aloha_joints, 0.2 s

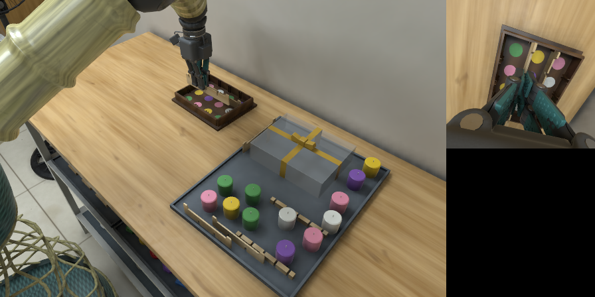R joints 124 12 47 93 -54 -62 -41, 769 20 80, 0 -5 -100, 99 15 -1, 2. Torso joints 539. Base. Camera 307 -778 675, 40 60 -69, 81 -58 -3
[2.166, 0.217, 0.816, 1.615, -0.947, -1.084, -0.722, 0.02, 0.539, 0.000, 0.000, 0.000]

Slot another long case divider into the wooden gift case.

[2.162, 0.217, 0.811, 1.617, -0.951, -1.076, -0.721, 0.00, 0.539, 0.000, 0.000, 0.000]
